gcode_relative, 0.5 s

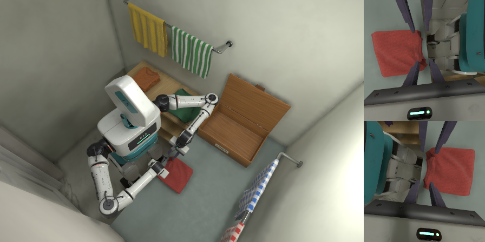R 281 -11 912, -21 20 -96, 97 13 -18, 34. L 266 109 910, -15 -30 -94, -97 -14 20, 34. Base. Camera 658 -278 2303, -33 39 -86, 71 70 5

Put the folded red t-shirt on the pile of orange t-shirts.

T1 G91 G1 X46.8 Y-2.5 Z16.9 A-1.5 B-4.5 C0.5 S33.9
T2 G91 G1 X43.2 Y12.8 Z16.8 A3.4 B-5.1 C-0.4 S34.4
